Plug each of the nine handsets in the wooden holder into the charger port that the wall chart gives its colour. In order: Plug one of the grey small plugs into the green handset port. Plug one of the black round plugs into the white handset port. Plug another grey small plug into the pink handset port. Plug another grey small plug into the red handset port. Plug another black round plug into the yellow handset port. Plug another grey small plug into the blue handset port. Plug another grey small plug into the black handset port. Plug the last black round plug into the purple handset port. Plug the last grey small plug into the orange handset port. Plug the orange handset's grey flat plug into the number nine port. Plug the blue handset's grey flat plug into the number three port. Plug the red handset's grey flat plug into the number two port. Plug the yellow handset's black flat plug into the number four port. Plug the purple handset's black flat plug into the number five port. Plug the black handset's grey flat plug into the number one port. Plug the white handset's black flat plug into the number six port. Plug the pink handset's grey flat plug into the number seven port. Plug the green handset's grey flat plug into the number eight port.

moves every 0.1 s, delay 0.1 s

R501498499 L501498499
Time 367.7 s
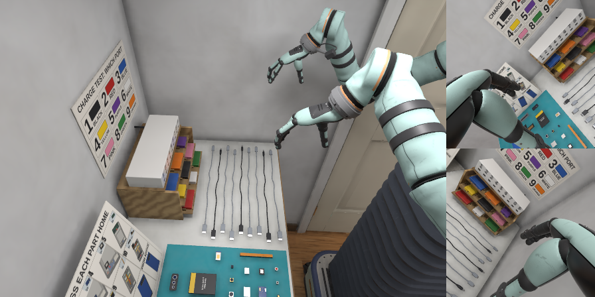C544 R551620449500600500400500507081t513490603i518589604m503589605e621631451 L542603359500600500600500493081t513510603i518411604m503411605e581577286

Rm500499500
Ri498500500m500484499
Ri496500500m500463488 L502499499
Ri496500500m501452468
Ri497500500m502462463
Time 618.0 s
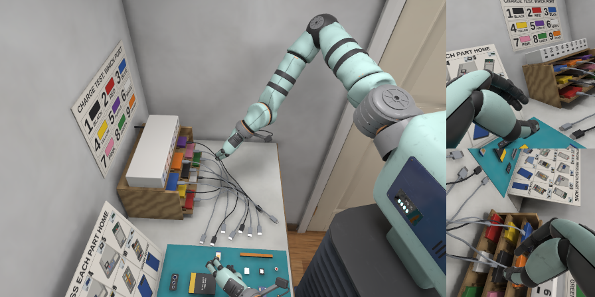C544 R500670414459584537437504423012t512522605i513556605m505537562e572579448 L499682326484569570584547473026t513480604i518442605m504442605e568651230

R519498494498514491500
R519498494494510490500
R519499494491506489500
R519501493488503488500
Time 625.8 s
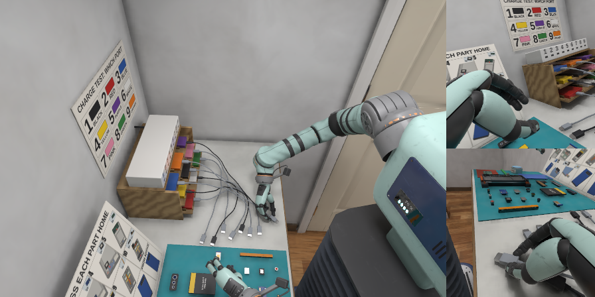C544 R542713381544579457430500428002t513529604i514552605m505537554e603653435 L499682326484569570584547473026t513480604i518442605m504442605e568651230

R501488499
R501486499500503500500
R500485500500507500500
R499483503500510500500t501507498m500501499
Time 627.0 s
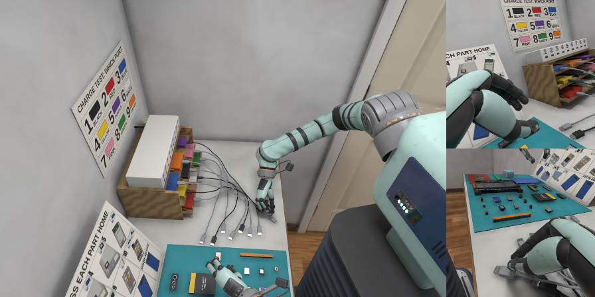C544 R541706381541579454425500434000t512535605i514546606m505536562e605649438 L499682326484569570584547473026t513480604i518442605m504442605e568651230

R501503499499498499500t500487500i499511500
R500504499499497499500i499509500
R500504499499497499500
R501504499499498499500
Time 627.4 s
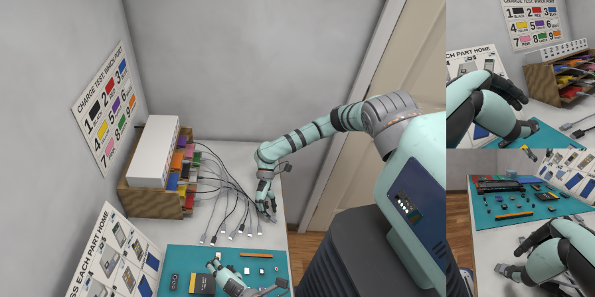C544 R541709381544578454428500431011t512523605i513556606m505536562e603651437 L499682326484569570584547473026t513480604i518442605m504442605e568651230

R502504499499498499500
R501504498498497499500
R501504498498497499500
R501504499499497499500
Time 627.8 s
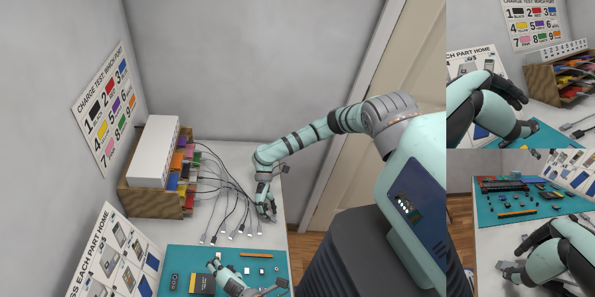C544 R542711381547575454430499428012t512522605i513556606m505536562e601652436 L499682325484569570584547473026t513480604i518442605m504442605e568651230

R501504499499498499500
R501504499
R501503499
R501502499
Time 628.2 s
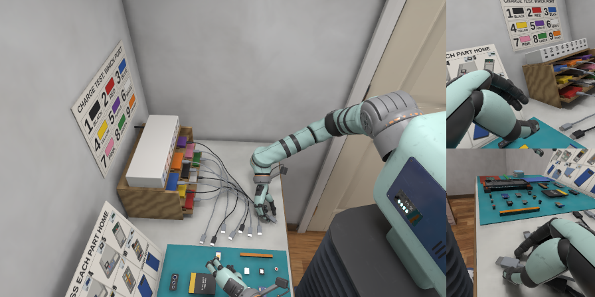C544 R542713380548574454432499427012t512522605i513556606m505536562e599654435 L499682326484569570584547473026t513480604i518442605m504442605e568651230

R501502500
R501502500
R501502499
R501498499
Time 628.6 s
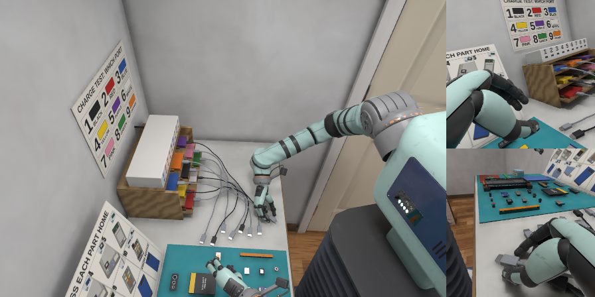C544 R541714381548574454432499427011t514522605i513556606m505536562e599654434 L499682325484569570584547473026t513480604i518442605m504442605e568651230

hold
hold
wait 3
Rt500503500i500497500
Rt500506500i501494500
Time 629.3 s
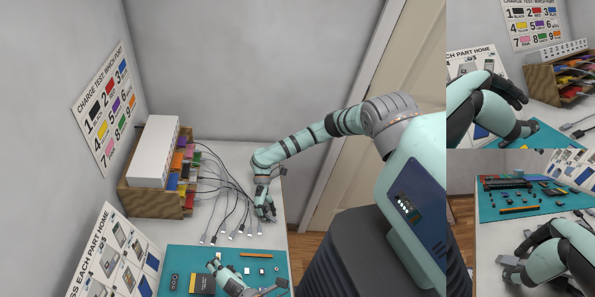C544 R542714381548574454432499427011t513522605i513556606m505536562e599654435 L499682325484569570584547473026t513480604i518442605m504442605e568651230

Rt500506500i501493500
Rt500506500i501493500
Rt500502499i500497499
R502499499t500506498i501494498m500500499
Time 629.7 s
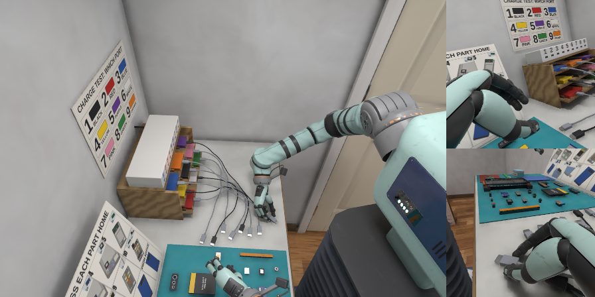C544 R542714381548574454432499427005t513526605i513551606m505536562e599654435 L499682325484569570584547473026t513480604i518442605m504442605e568651230

R502500499t500510497i501491497m500500497
hold
Ri501491497m500500497
Rm500500497
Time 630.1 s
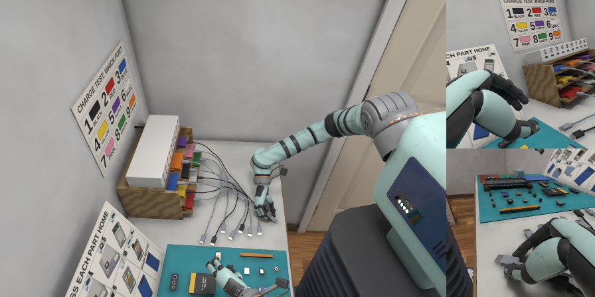C544 R542714380548574454432499427004t513527605i513550606m505536559e599654434 L499682325484569570584547473026t513480604i518442605m504442605e568651230

R501500499
hold
Rm500500497
hold
hold
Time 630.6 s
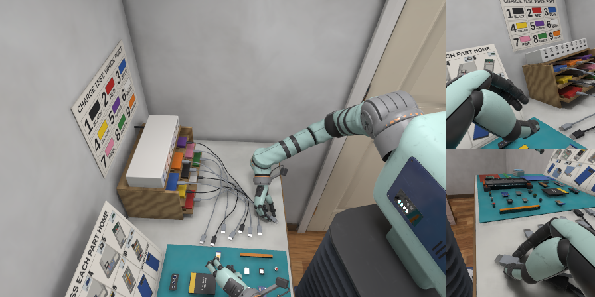C544 R542714380548574454432499427004t514527605i513550606m506537556e599654434 L499682325484569570584547473026t513480604i518442605m504442605e568651230

Rm500500498
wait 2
R501498499m500501499
R501495499
R501491499
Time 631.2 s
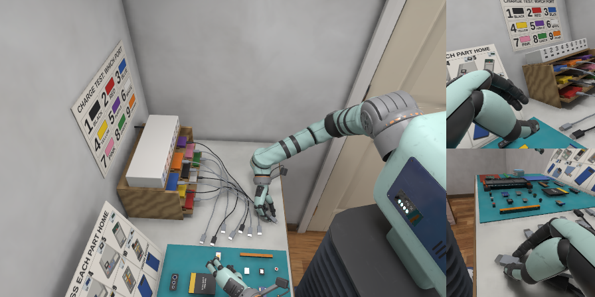C544 R542714380548574454432499427004t513527605i513550606m506537553e599654435 L499682326484569570584547473026t513480604i518442605m504442605e568651230

R501488500t500507498i501494498
R501486500501503500500t500505499i501495499m500500501
R501484500501506500500m500499502
R500483502501508501500m500499503
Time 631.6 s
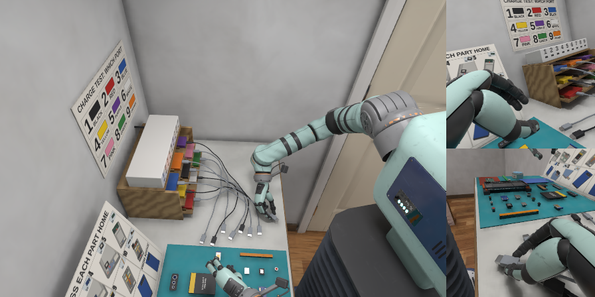C544 R542709381547575453429500429005t512527605i513550606m506538554e602651437 L499682326484569570584547473026t513480604i518442605m504442605e568651230

R499482503501511501500
R497482505502513501500
R495482507502515501500
R492481510502516501500
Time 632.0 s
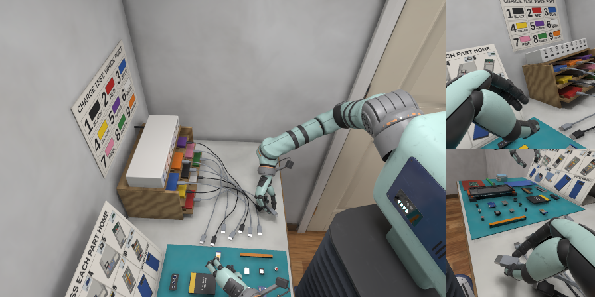C544 R540702383537577448418501443004t512527605i513550606m506537556e609646440 L499682325484569570584547473026t513480604i518442605m504442605e568651230

R490481512502517502500
R489482514503518502500t501507498i501494498
R488482514503519502500t501508498i501493498
R488481513502518501500i501492497m500500499e513492502
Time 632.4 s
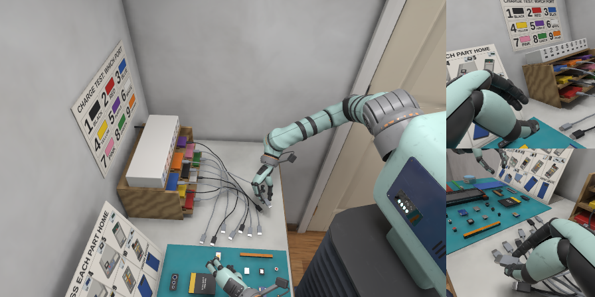C544 R534694388521580443406501466004t512527605i513550606m506537556e614640443 L499682326484569570584547473026t513480604i518442605m504442605e568651230

R489480513502518501500t501509497i501491497m500501498
R488480514501518501500
R487479515501518500500m500501498
R487478517501519500500
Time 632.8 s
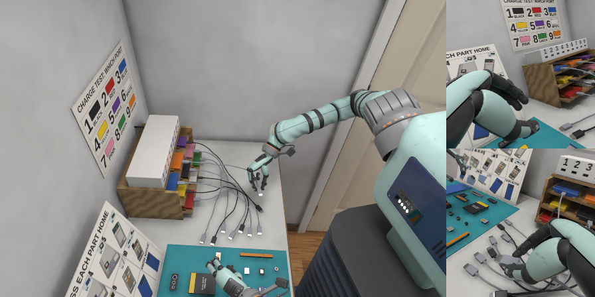C544 R528686395504581442400500493004t512527605i513550606m506538554e618637444 L499682325484569570584547473026t513480604i518442605m504442605e568650230

R486478518501519500500
R485478519501518500500
R485478519501518500500e502509495
R484479519501519501500
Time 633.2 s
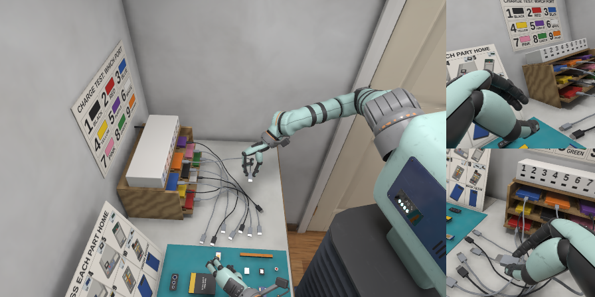C544 R521677403489582444402501521004t513527604i513550606m506538554e620638443 L499682326484569570584547473026t513480604i518442605m504442605e568651230

R483480520501519501500
R483482520501518500500
R483484520501518500500
R483486520501519500500
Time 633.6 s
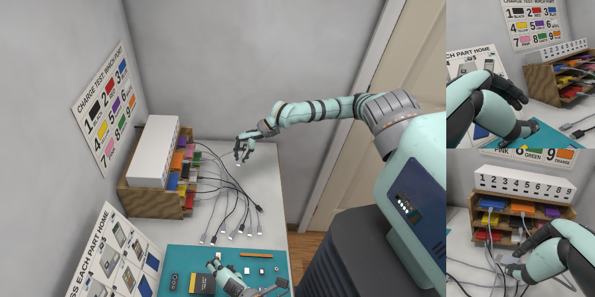C544 R513670413474583450412500547004t513527604i513550606m506538554e616642442 L499682326484569570584547473026t513480604i518442605m504442605e568651230

R483488519501519500500
R483491518501518500500
R482494518500518501500
R483496519500519501500
